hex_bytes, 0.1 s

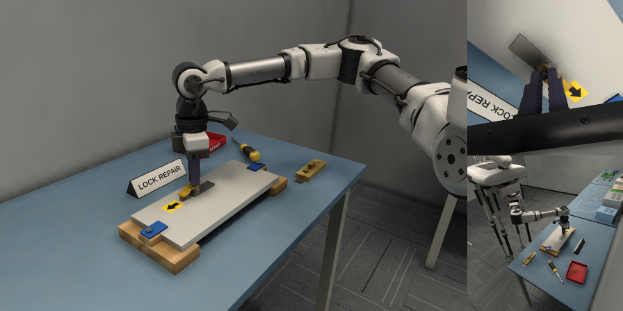R -87 375 664, -1 100 0, 30 0 -95, 9. Base. Camera 459, 0 43 90, 100 -1 0

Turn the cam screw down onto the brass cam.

8008008007FF7FBAA6EC3800800800
